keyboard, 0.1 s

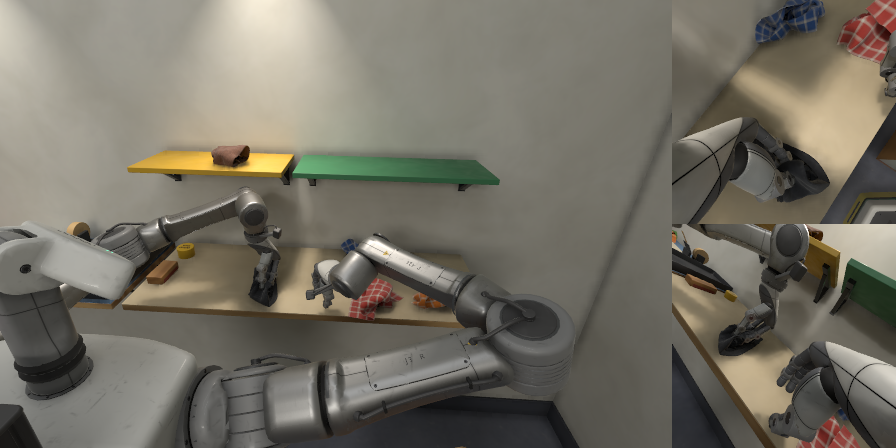R -26 554 743, -9 95 29, -30 -31 90, 38, tips 14 24 134, 25 78 136, 6 78 135, -11 79 131. L -201 584 828, -18 88 -44, -34 -47 -81, 0, tips 17 -44 134, 27 -59 136, 5 -59 136, -12 -53 132. Base. Camera 622, 1 42 91, 100 -2 0

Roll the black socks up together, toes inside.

R> x1 L> f1 k1 thumb 0 -1 0
